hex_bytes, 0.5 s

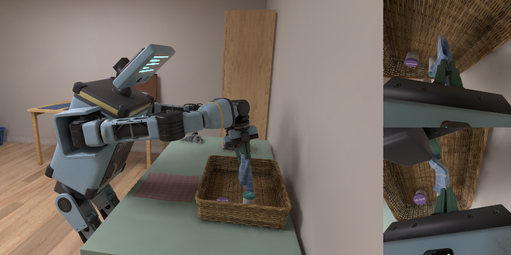R 239 406 1091, 23 97 -4, 97 -23 6, 3. L 234 455 1167, 25 86 -44, 97 -24 7, 9. Base. Camera 622, 0 25 97, 100 -1 0

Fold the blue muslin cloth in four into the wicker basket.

7169A49E8799A09A55FFF81DAAA936886A3AA1AF3C800800800
